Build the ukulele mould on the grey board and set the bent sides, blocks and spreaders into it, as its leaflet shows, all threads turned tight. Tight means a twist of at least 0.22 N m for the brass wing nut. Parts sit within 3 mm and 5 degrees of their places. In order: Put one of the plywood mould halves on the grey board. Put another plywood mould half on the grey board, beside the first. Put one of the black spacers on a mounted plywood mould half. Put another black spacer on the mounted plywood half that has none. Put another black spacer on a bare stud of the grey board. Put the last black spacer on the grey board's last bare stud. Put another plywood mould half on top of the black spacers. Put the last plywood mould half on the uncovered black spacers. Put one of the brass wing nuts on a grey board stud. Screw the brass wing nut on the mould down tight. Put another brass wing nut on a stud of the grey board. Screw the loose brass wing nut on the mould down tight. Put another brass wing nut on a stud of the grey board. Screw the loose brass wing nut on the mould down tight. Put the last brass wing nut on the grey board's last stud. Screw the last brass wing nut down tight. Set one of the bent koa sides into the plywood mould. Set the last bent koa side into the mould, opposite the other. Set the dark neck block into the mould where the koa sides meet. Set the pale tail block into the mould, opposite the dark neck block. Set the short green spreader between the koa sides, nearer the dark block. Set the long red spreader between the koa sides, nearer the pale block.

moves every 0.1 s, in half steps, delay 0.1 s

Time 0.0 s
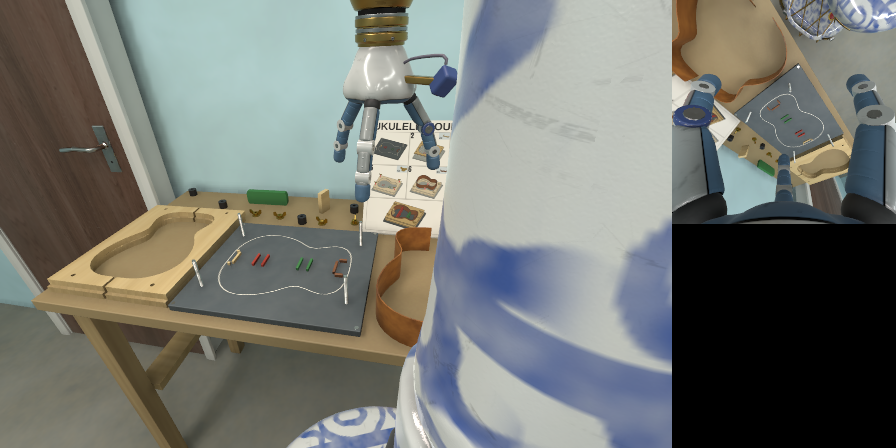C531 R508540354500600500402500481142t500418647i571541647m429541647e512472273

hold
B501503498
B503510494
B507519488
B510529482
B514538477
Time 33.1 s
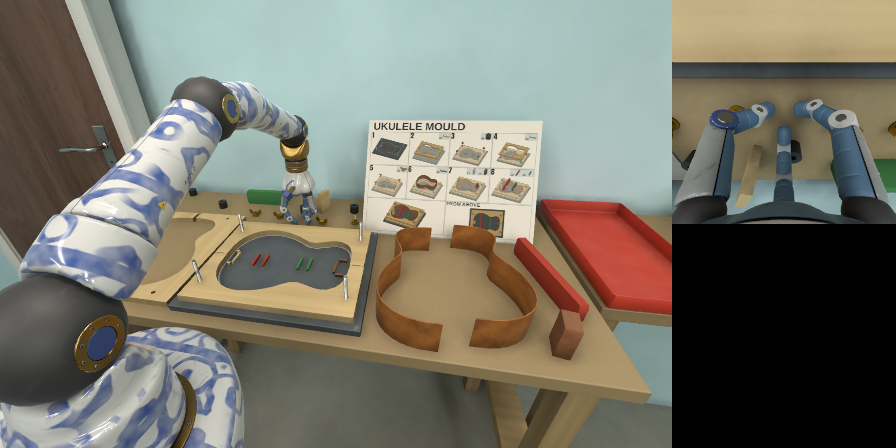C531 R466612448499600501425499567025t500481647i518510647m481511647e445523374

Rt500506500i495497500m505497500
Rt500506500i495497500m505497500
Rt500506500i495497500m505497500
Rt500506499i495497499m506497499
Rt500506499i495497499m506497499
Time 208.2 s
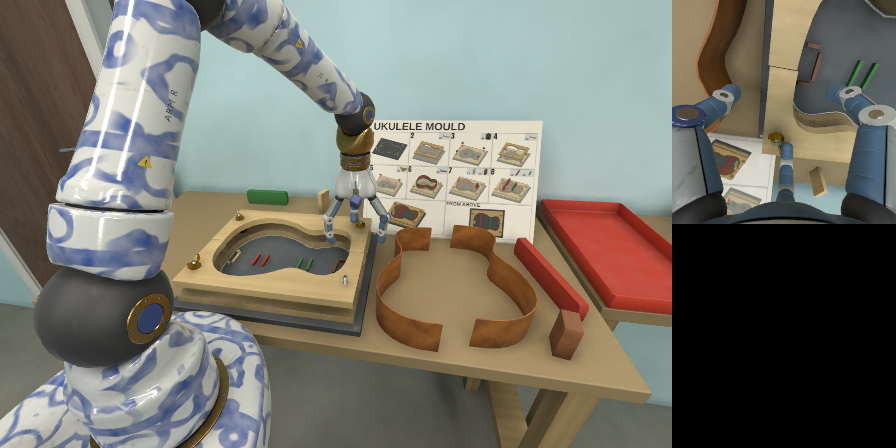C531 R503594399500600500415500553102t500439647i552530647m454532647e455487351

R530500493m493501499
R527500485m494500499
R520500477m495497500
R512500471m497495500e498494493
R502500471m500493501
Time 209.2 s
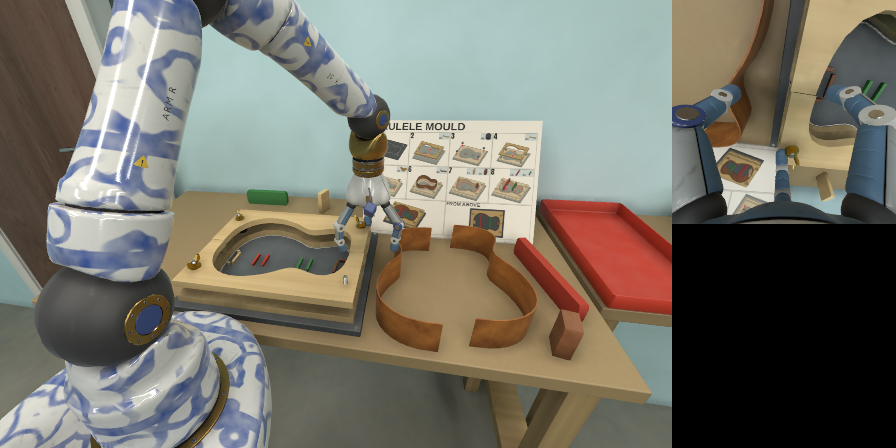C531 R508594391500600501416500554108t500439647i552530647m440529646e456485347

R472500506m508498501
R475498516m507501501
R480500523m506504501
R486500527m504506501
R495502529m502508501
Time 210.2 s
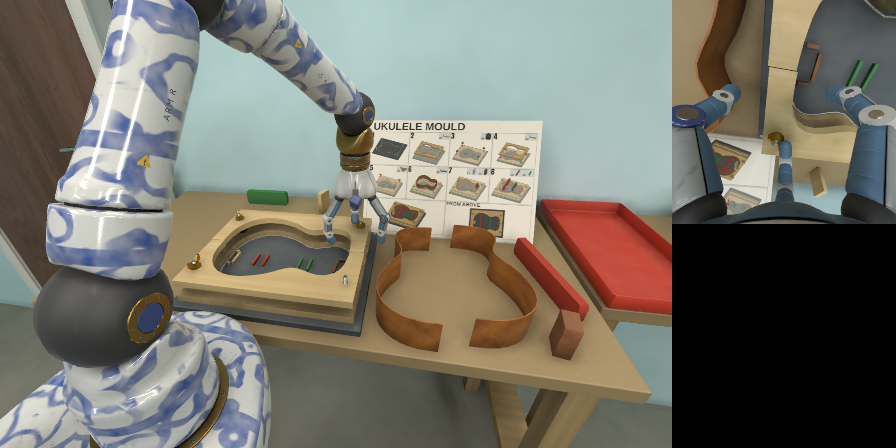C531 R503594399500600500416500554100t500439647i552530647m456530647e455487351

R530500493m491504499
R527500485m493502499
R520500477m495499499
R514500475m498496500
R506500482m500493500
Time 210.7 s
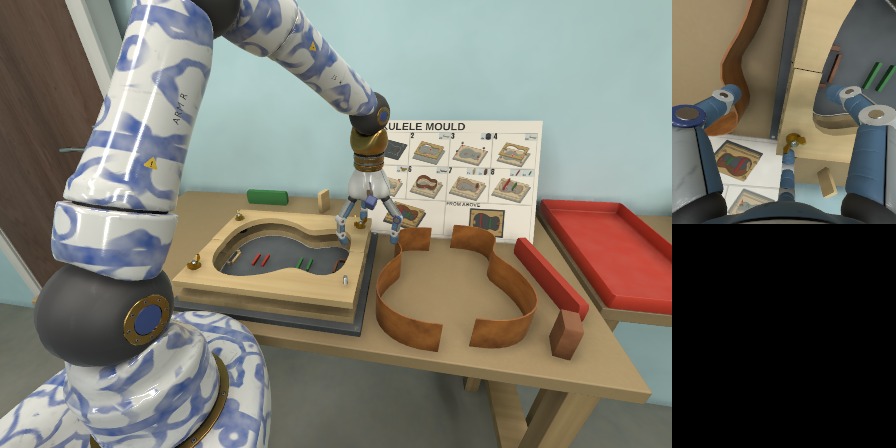C531 R509594397500600500415500553110t500439647i552530647m445540646e458488351

R503500492m502491501
Rm504490501
Rm505489501
Rm506490501
Rm506492501
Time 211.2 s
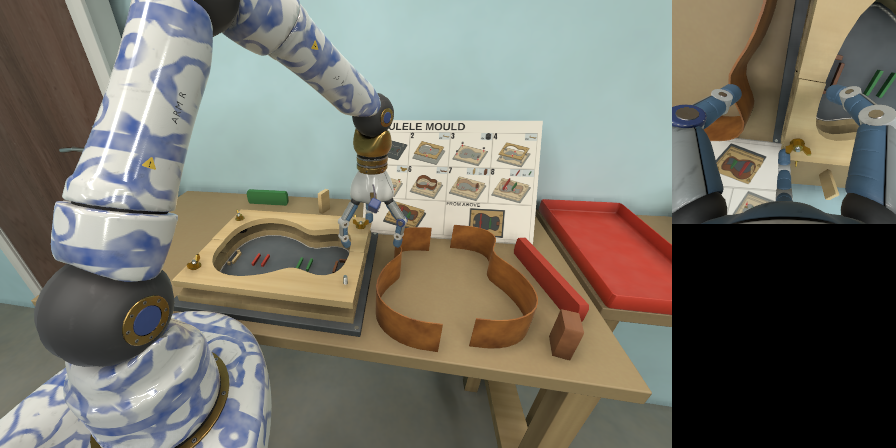C531 R510594395500600500415500553108t500439647i552530647m442532645e458488350

R500498497m506495501
R496498489
R491500478
R483500477m500503501
R479500481m500506500
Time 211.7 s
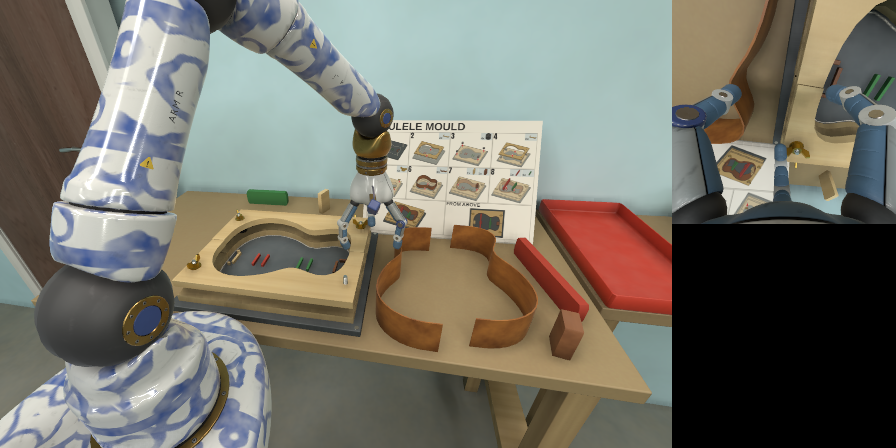C531 R510594393500600500416500554102t500439647i552530647m448524647e458487349

R475500490m499506500
R471500498
R472500506
R476498515
R483498522
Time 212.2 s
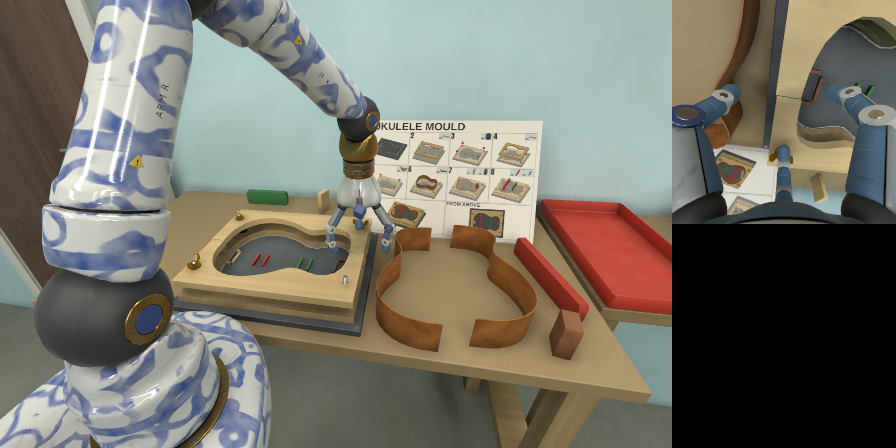C531 R503594391500600501416500554104t500439647i552530647m448530647e454484346

R489500527
R498500529
R505502526
R513502525m496503500
R523502520
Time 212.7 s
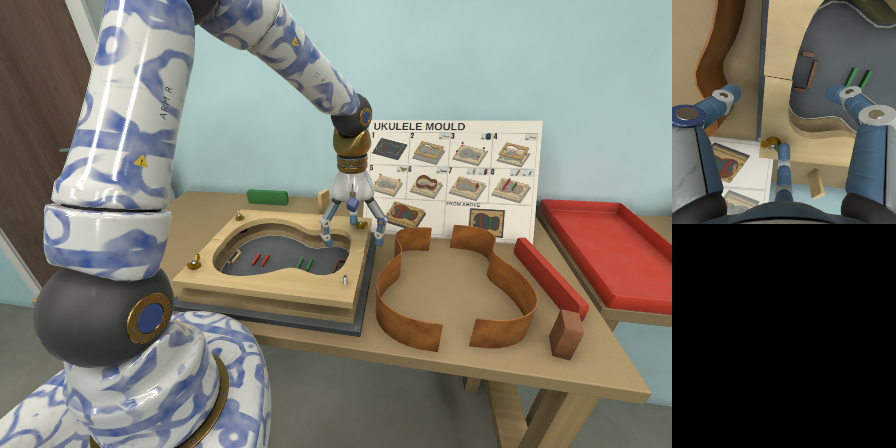C531 R501594397500600500416500554102t500439647i552530647m452529647e454486349

R529500512m493502499
R530500503m493501499e510512513
R530500493m492500499
R527500485m494498499
R520500477m496496500
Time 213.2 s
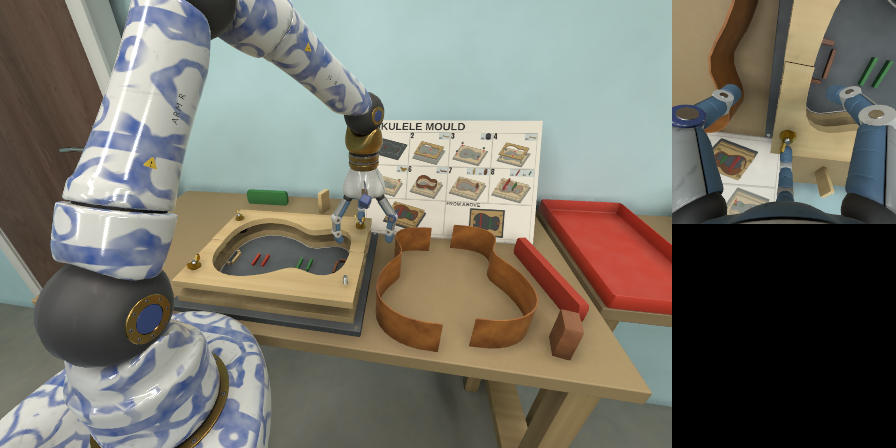C531 R507594400500600500415500553107t500439647i552530647m447535646e457489352

R511500473m499494500
R503500470m501494501
R495500471m503493501
R485500473m505494501
R477498480m508496501
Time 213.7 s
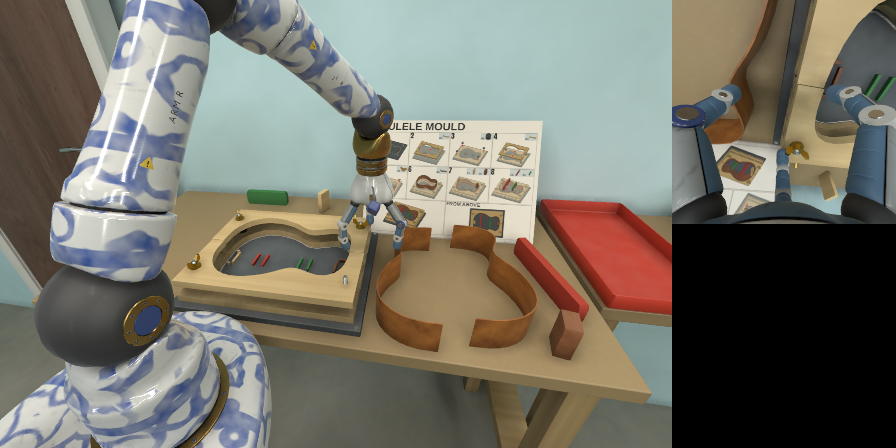C531 R509594392500600501416500554109t500439647i552530647m440530646e457486348

R473498489m508496501
R470500497m507498501
R471500505m507499500
R473500515m507503500
R480500523
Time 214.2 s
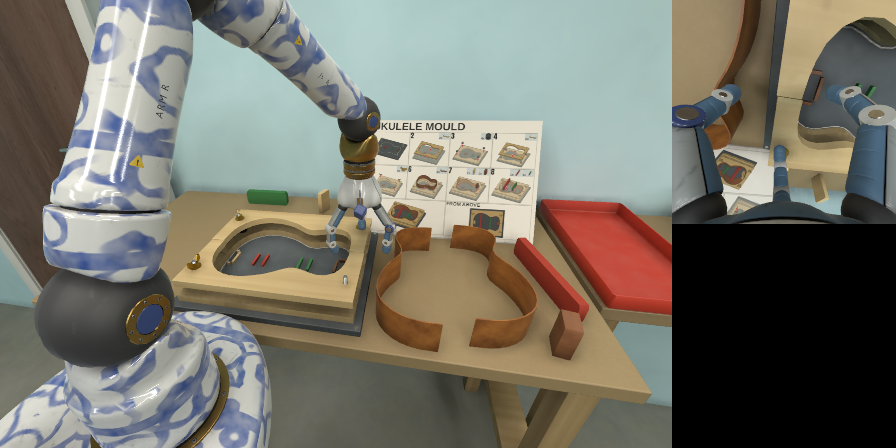C531 R503594391500600501416500554104t500439647i552530647m446524647e454484346

R488500529m504507500
R497500530m500506500
R505502529m498508500
R516502525m495507500
R523502520m493507500
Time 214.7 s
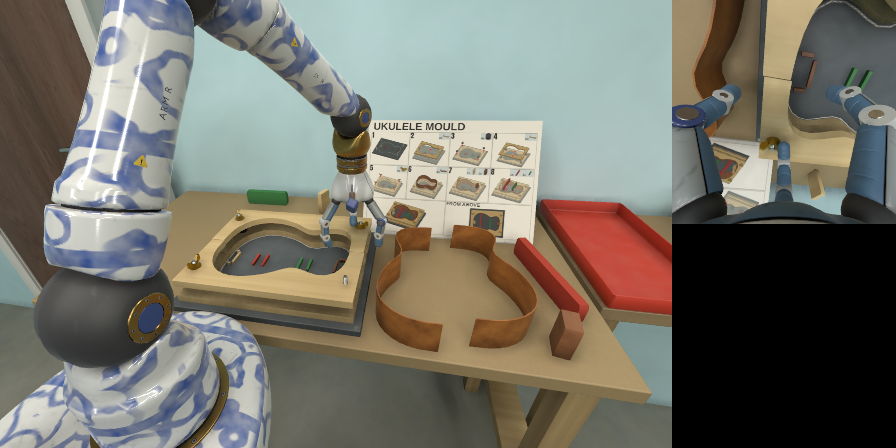C531 R501594397500600500416500554100t500439647i552530647m455527647e454486349

R527500511m491505500
R530500503m492503500
R530500493m493502499
R527500485m493498499
R520500477m494495500
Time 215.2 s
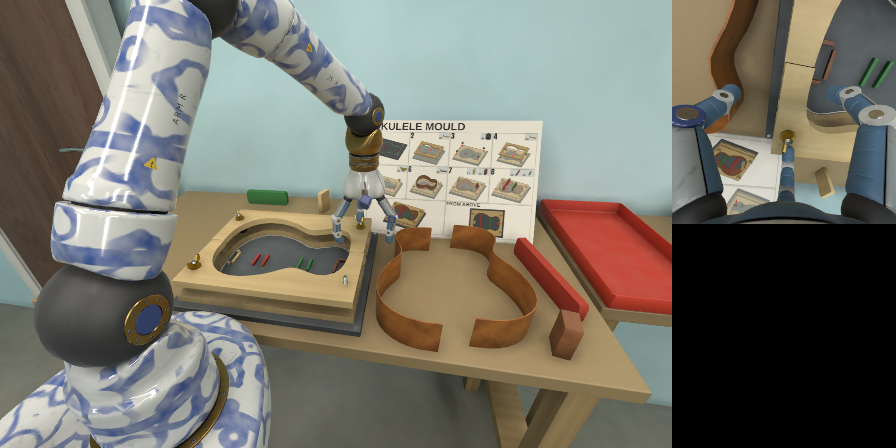C531 R507594399500600500415500553106t500439647i552530647m449537647e457489352

R514498475m496493500
R506488482m500494501
R501478496m503492501
R491476515m505493501
R482478534m506494500
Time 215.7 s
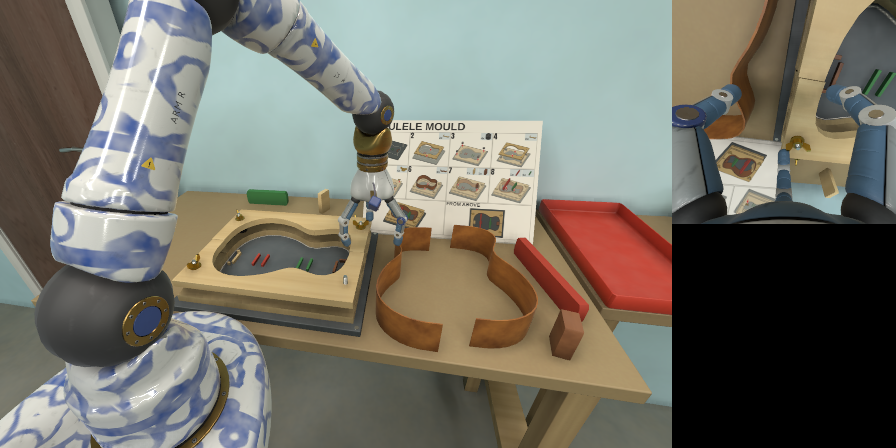C531 R510592395500600500416500553109t500439647i552530647m441533646e458487350

R477486546m504499500
R479492544m502502500
R486496527
R494498511
hold
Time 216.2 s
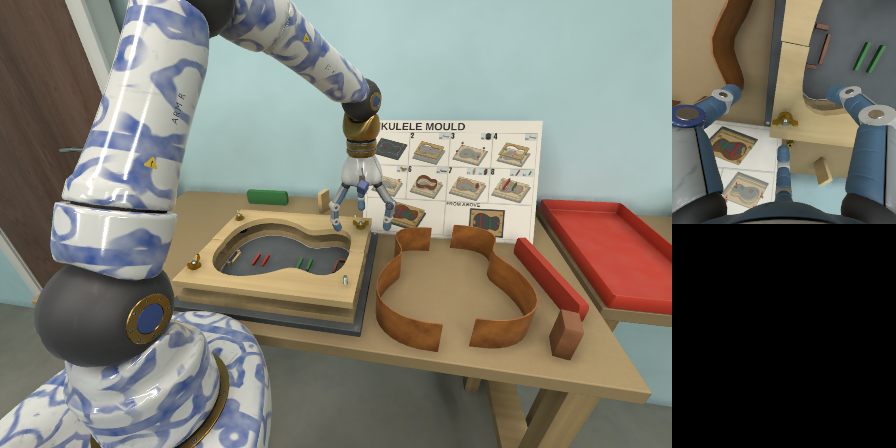C531 R506589405500600500416500554105t500439647i552530647m448530647e456488352

hold
R500502503t500503500i498499500m503499500e494504508
R501502508t500508500i494496500m507496500e496506512
R501504516500502500500t500512500i490494500m511494500
R503506520500504500500i490494500m510494500
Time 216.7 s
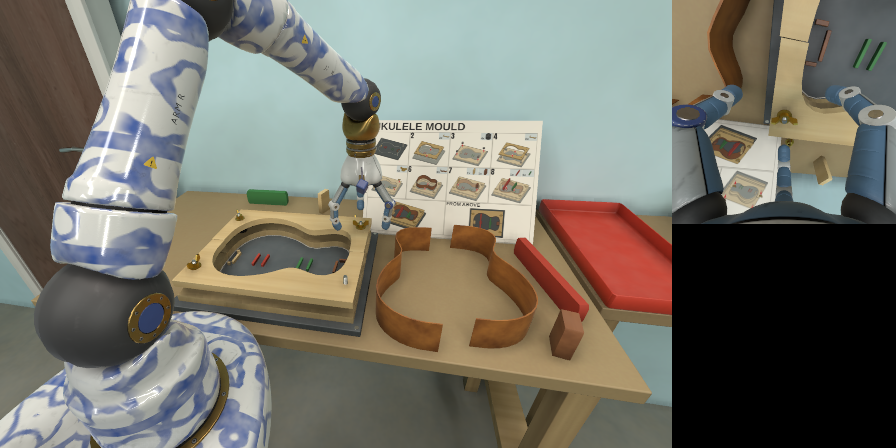C531 R506589406500600500416500554100t500442647i550529647m450529647e455489354

R501510521500504500500t500506500i490494499m510494498
R500514520500504500500t500504499i490494493m510494493
R501516516t500504500i490494490m510494490
R500518510t500509494i489494487m511494488
R500516503t500511490i490495491m510494492
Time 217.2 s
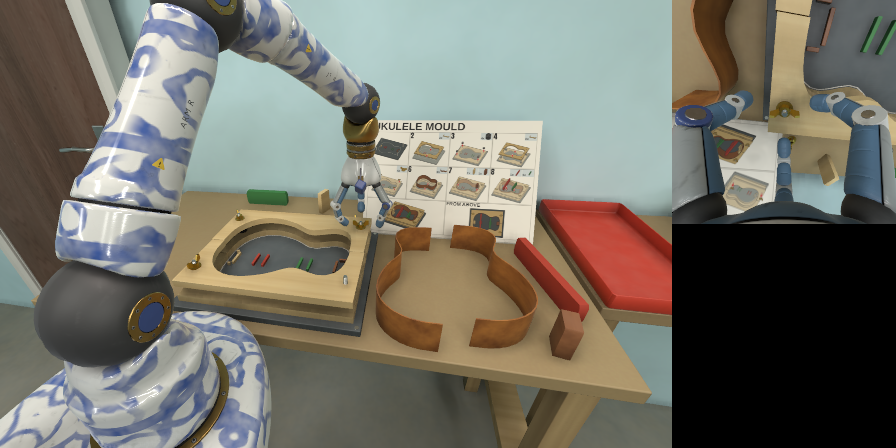C531 R506592411500600500417500556067t500453646i534519641m467519641e456492358

R500512500t500512488i496498495m504498496
R500506500500502500500t500512491i497498499m503498499
Rt500508497i498498499m503499499
Rt500504503i491495496m509495496
Rt500495502i499499500m501499500
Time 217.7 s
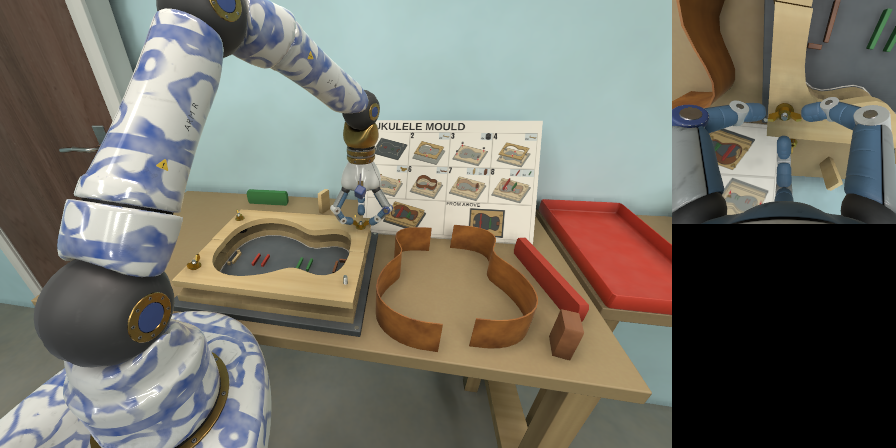C531 R506595411500600500418500557042t500471634i525514633m475514633e457494359

Rt500499498
R500500500t500505496i501500502m499500502
R500510500t500509497i496498501m504498501
R500518500i496498500
R500520500t500505500i495498500m505497500
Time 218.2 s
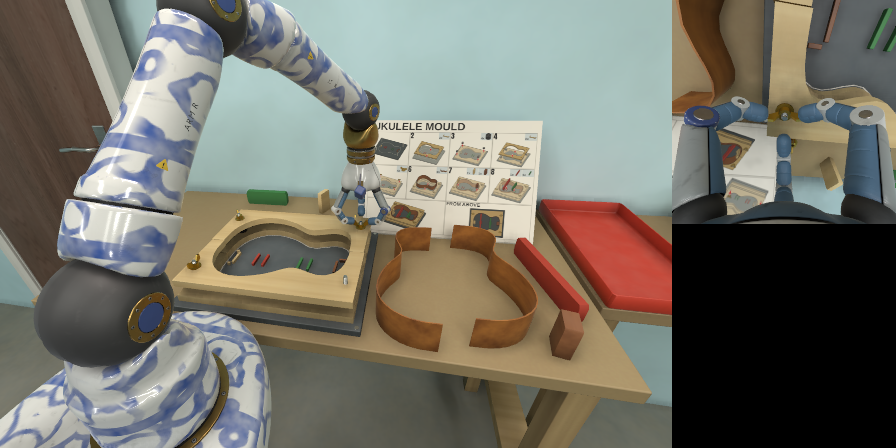C531 R506595411500600500418500557034t500474633i522512633m478512633e457494359

R500514500t500503500i495498500m505497500
R501508498501510498500t500503500i496498500m505497500
R500502500501526498500t500503500i496497500m505497500
R500500500500560500500t500504500i495497500m505497500
R500500500500592500500t500504500m505497500
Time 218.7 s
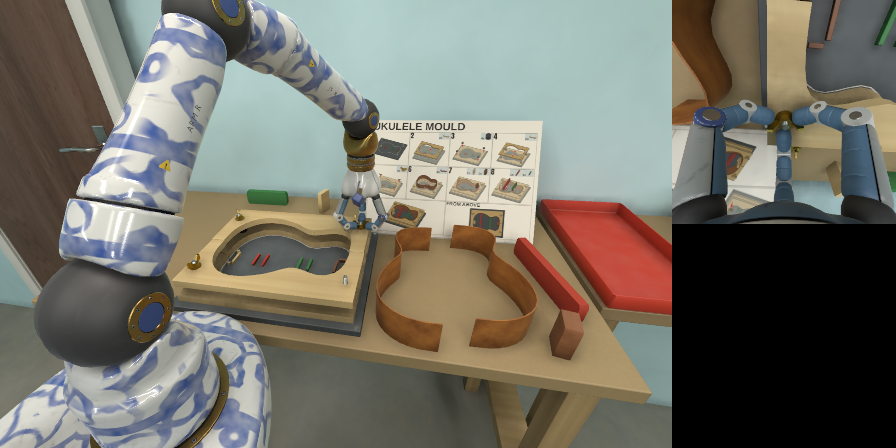C531 R506599411500600500426500567019t500481633i516508633m486508633e456495361

R500500503500606500500t500505499i494498499m501500499
R502500501500610500500t500505500i493498499m500500499e473512522
R502500501500610500500t500505500
R502500501500610500500t500499500i492499498
R503500502500612500500i491500498
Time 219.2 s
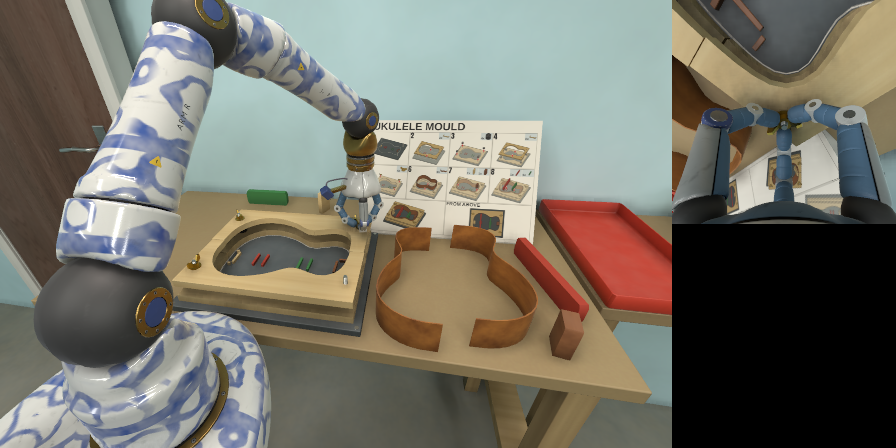C531 R505599411500600500512500599013t500487633i515503634m487508633e450497366

R504502501500612500500
R506500499501610498500i490502498e473518522
R507500498500610500500i490502499
R507500498500612500500i489503498
R507500498500612500500t500503499i489505496m505495497
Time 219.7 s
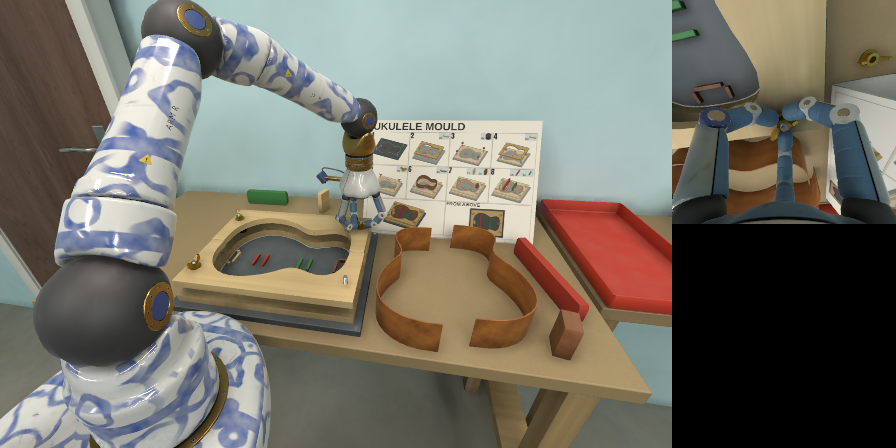C531 R505599411500600501585500553016t500485633i515497634m486510634e445501370

R508500496500612500500t500508495i482504490m511491491
R508500496500612500500t500512492i477503484m517487485e477526523
R506500495500612500500t500511492i476504484m518485484
R506498495500608500500t500510494i476506487m517483485
R508496493501584498500i477508489m515480486
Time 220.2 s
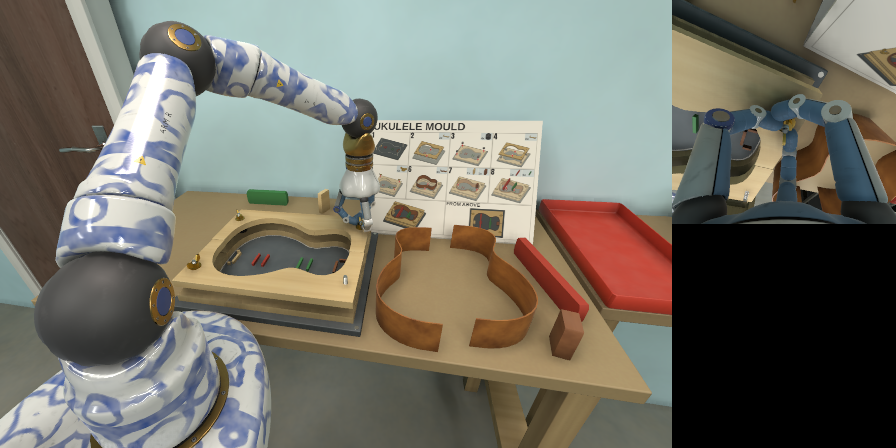C531 R505599412500600500591500459014t500490629i512487630m491515632e439507375

R501500498500496500500m513478485
Rt500510495i477510489m511475486
Rm511475485
Ri477510488m512475484
Rm512474484
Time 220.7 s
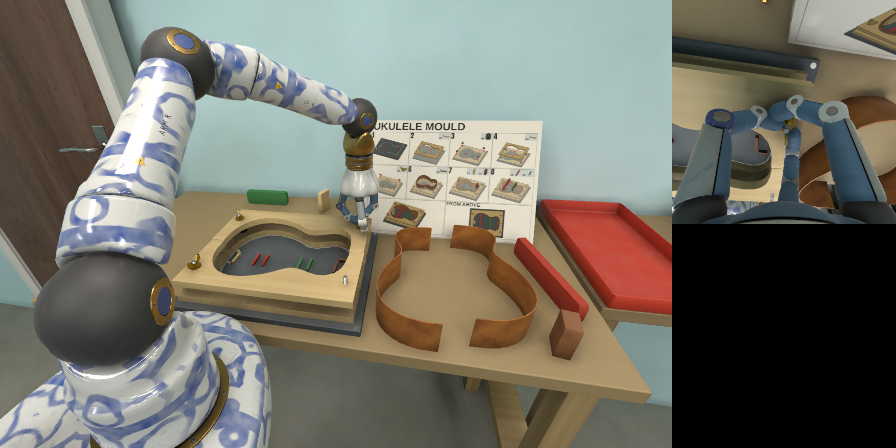C531 R505599412500600499583499444014t500491630i511486630m493517633e438508376

R501500498500500500500i476510487
Rm512473483
Ri476511488
R501500498
Rm512472482
R500500500500500500500i477512488
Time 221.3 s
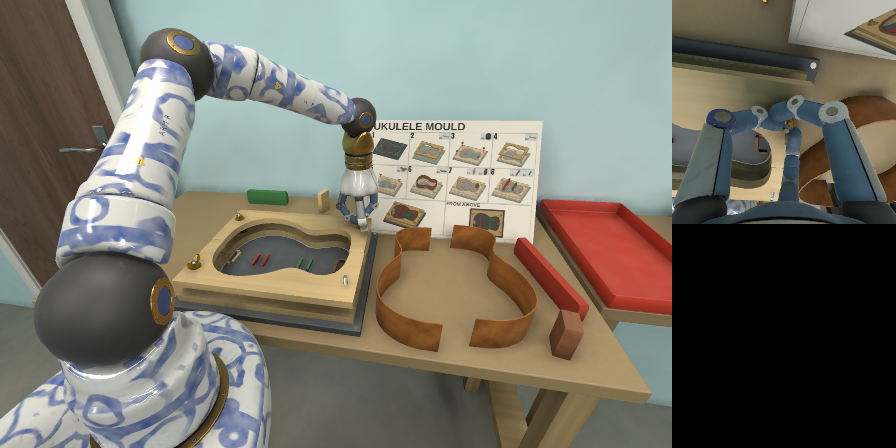C531 R505599412500600498583499444014t500491630i511487630m493517633e438508376

hold
Ri477513489m511471482
Ri478513489
R501500498t500505496i487505492m508481490
R500502497504500501500t500500499i499502499m502496499
R501502496506500502500t500498500i502501500m499500500
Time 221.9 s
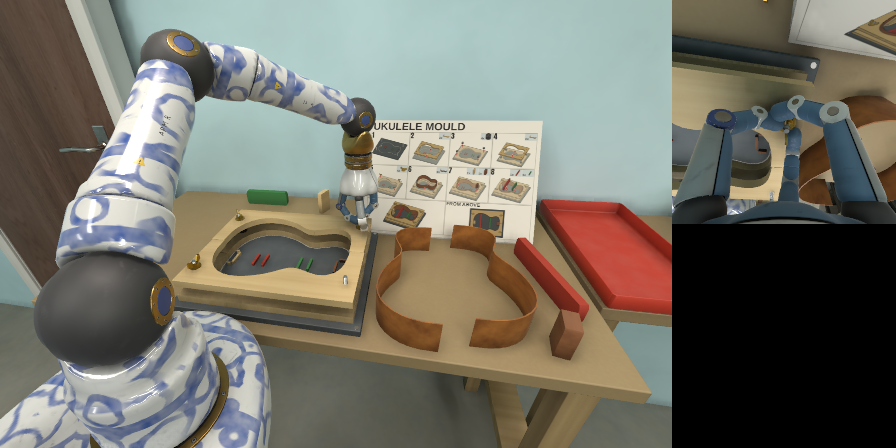C531 R505599412501600498583498445014t500491630i512487630m493517633e438508376

Rt500497500i502502500m498501500
R501498498502502501500t500497500i502503500
R501490498t500497500i501504500m497502500
R501478498t500492501i506512501m491501500
R501460498t500487502i511522502m486501500
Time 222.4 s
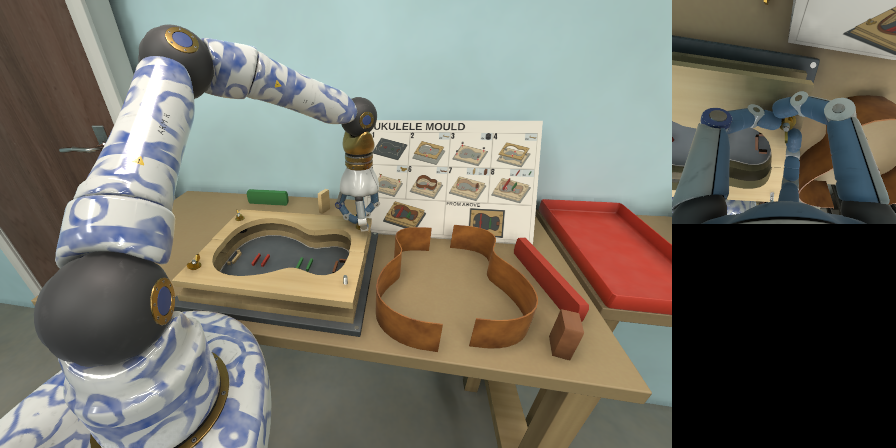C531 R505597412500600500583500444022t500486630i518489631m490519633e438506375

R501450498t500485503i515526500m483500499
R501456498i510524500m487498500
R499468502t500495501i502510500m495496500
Rt500499500i496502501m500496500
Rm502497500
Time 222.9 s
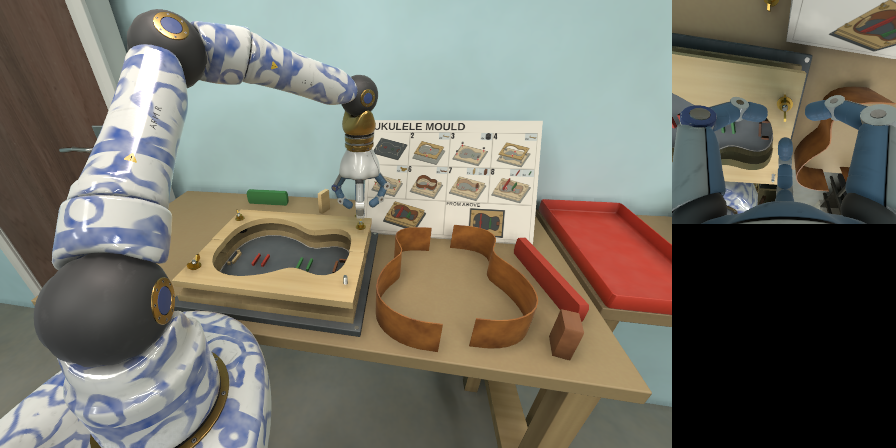C531 R505588412500600500583500444046t500471633i529516632m474516633e438503372

R500500500
hold
R496496502t500501500
R487490510498498499500i499500500m501499500
R473486522498496496500
R452484539498492493500
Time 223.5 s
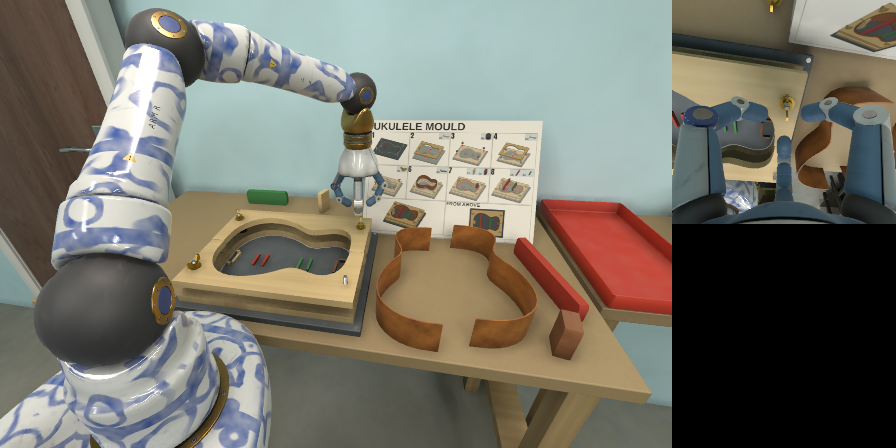C531 R503587413501600499583499445040t500472633i524514632m476514632e435503372

R439490556496488489500
R441506570495486486500
R460526578494484485500e466550534
R492542580494484485500
R520554576495486486500
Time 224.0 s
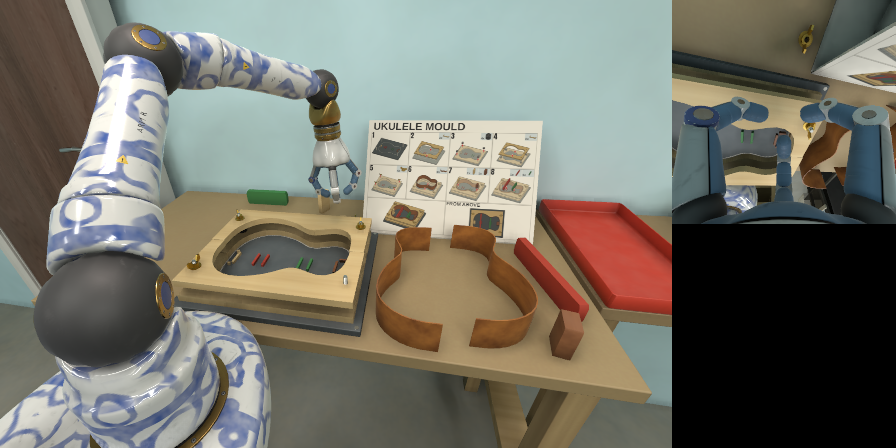C531 R492587427511599496588489454039t500473633i524514632m476514632e427508376

R540560569496488489500
R545554557497490490500
R537540541498492493500
R525524524
R513512510501498498500
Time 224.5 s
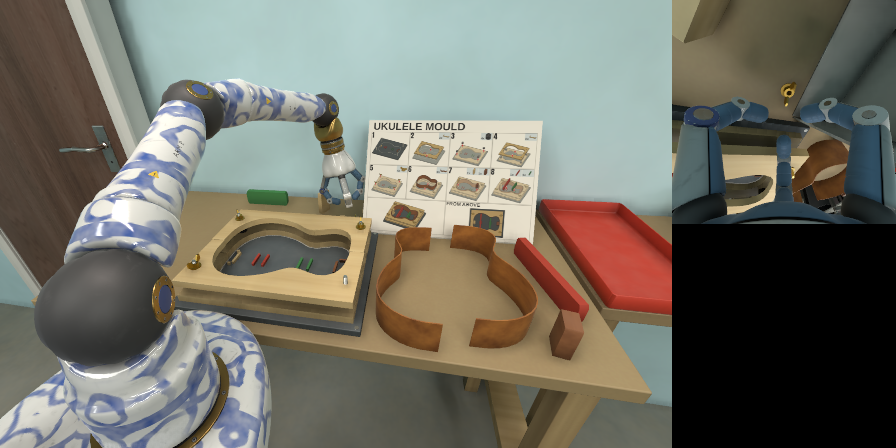C531 R499600444520598492591478464039t500473633i524514632m476514632e435526386

hold
hold
hold
R503506500
R504514498
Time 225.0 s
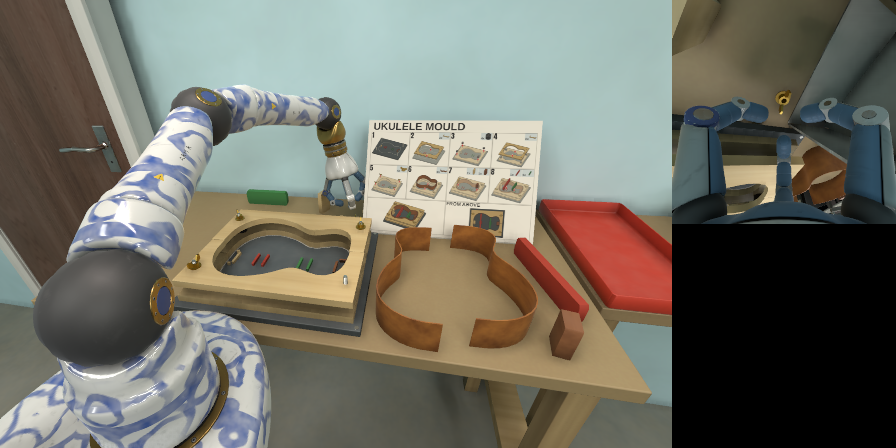C531 R501602445521597493591478464039t500473633i524514632m476514632e437528387

R508526496
R509536495
R508540496501500498500
R507536498
R507530498
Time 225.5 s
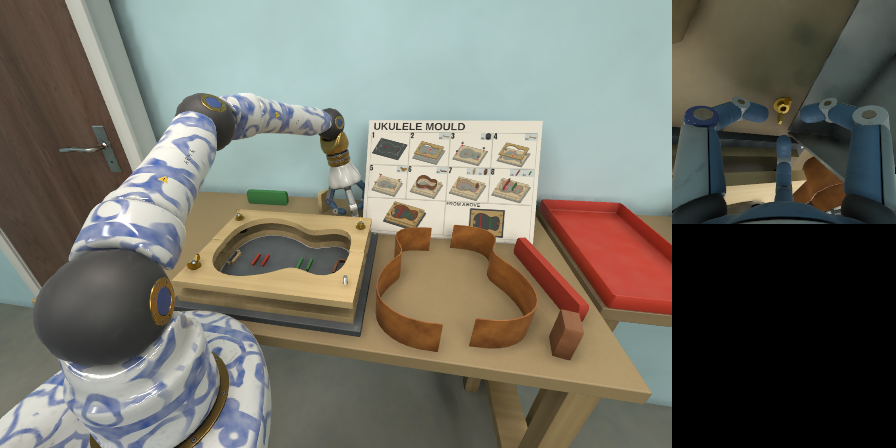C531 R503609444522597493591477464039t500473633i524514632m476514632e438531388

R507524498
R504516498
R501508498
R500504500
hold
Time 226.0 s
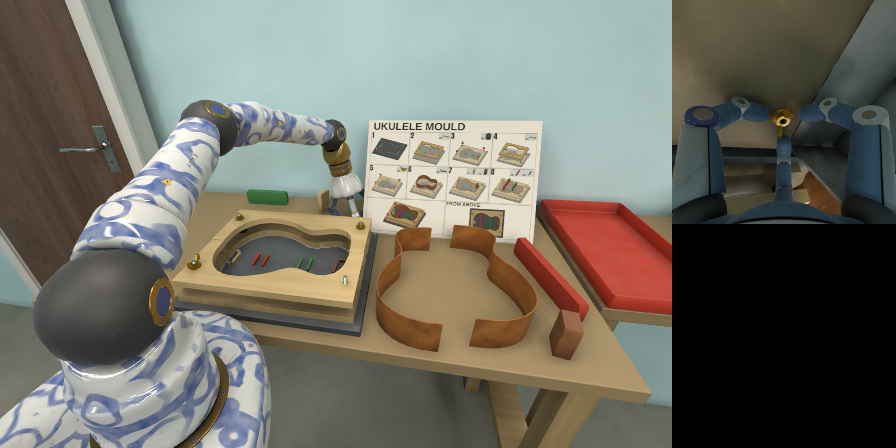C531 R504615444522597493591477464039t500473633i524514632m476514632e438533388

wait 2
Rt500504500i496497500m504498500
hold
R500502500t500504500m504498500
Rt500503500i496498500m504498500
R501502498t500503500i496498500m504498500
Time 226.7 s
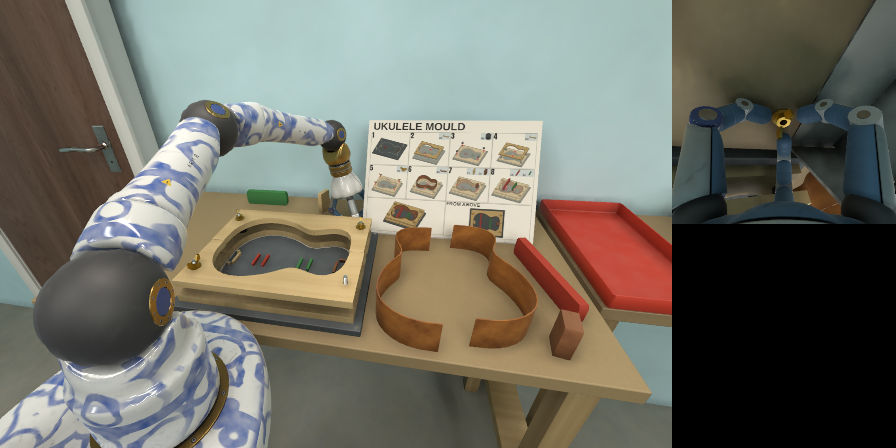C531 R504615444522597494591477464031t500477632i521512632m480512632e438533388

Rt500503500i496498500m504498500
R501502498t500503500i496498500m504497500
R500502500t500504500i496498500m504497500
Rt500504500i496498500m504497500
Rt500499500i496497500m504498500
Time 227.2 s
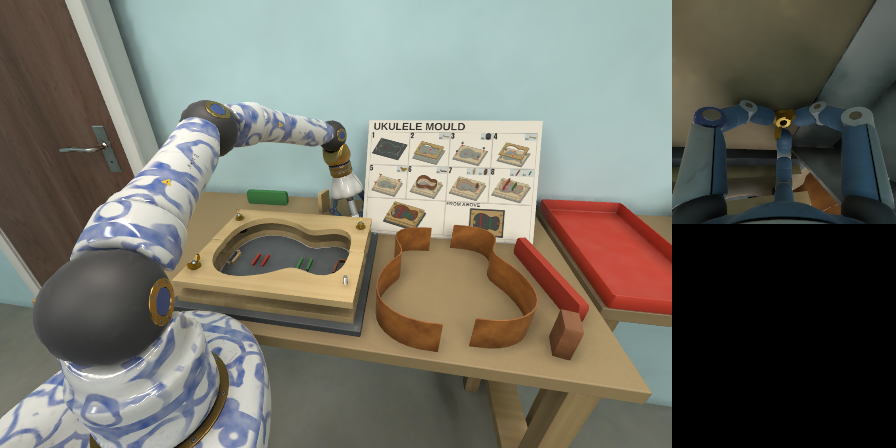C531 R504615444522597494591478464020t500481633i515509632m485509633e438533388

Ri496497500m502499500
Ri496497500m499500500
Ri496497500
Rt500503499i497498498m504498498
Rt500506497i495497495m508496495
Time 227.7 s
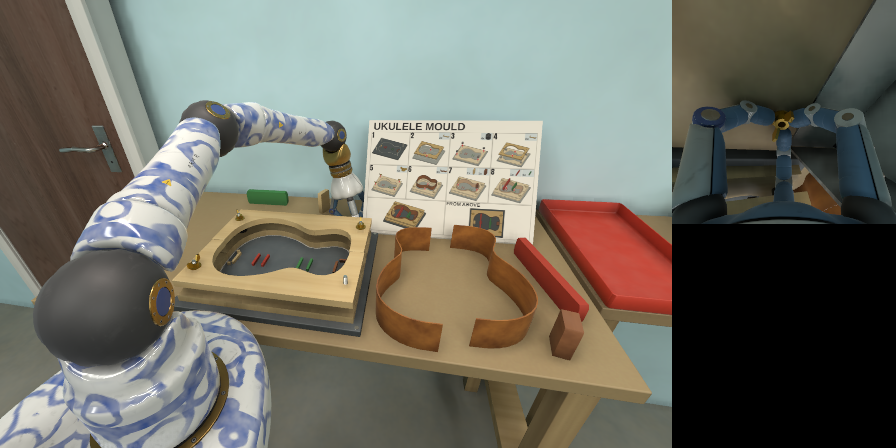C531 R504615444522597494591477464016t500480632i511507633m487507633e439534388

R500502500t500508496i493495493m510494493
Rm508495495
Ri494496496
Rm507495496
hold
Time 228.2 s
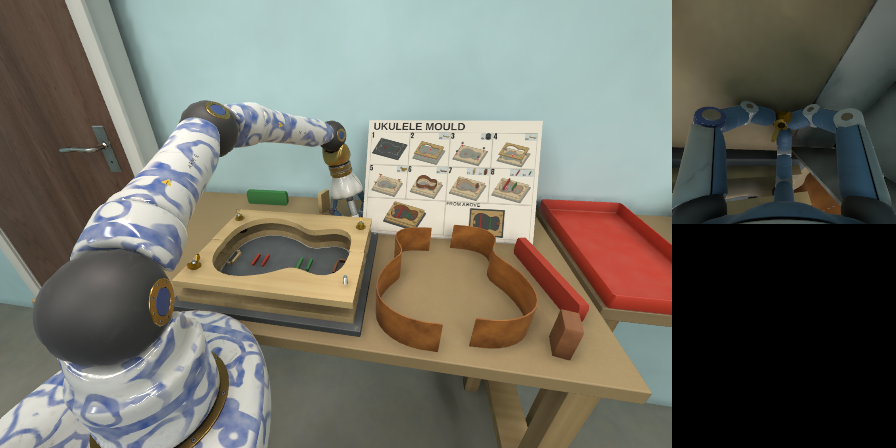C531 R504615444522597494591477464013t500481632i510506631m489507631e438534388

hold
R499490502
R494474501
R487448500500498500500e486478495
R480430493499494502500
R472426474496482505500t500508495m506495496
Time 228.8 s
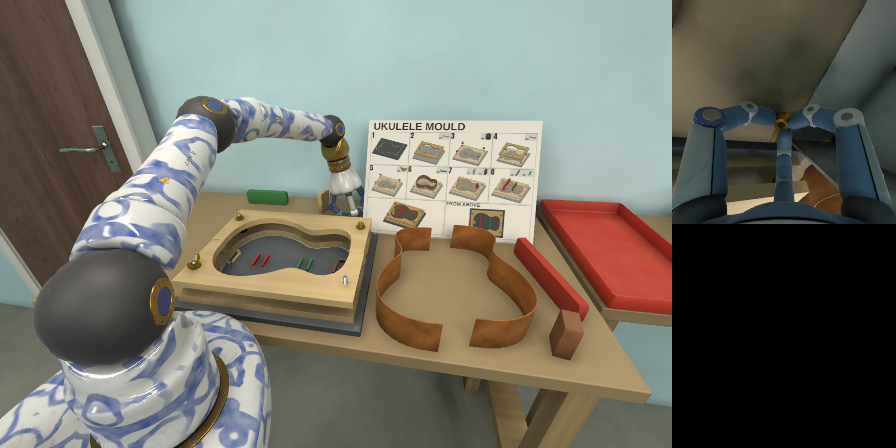C531 R503610444522597494591477465013t500481633i510505631m489506631e437531388

R466432449495470506500
R461444422492456507500
R457456401490444510500
R459468390489436511500
R461474387490434513500e481406420
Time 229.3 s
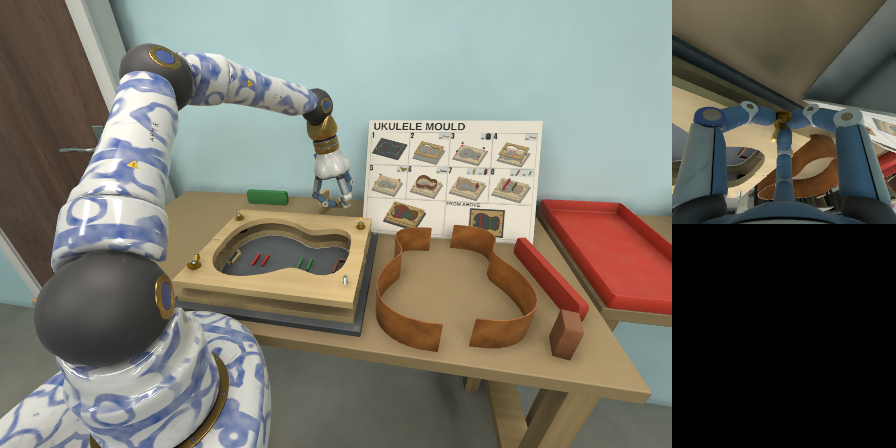C531 R494594429518598496598482495013t500481633i510505631m489506631e427509376

R470478388491434511500t500508494i495496497m505494496
R478480387491434511500
R490486389493434510500t500508496i494496497m506494496
R500492389493434510500
R510498392494432511500
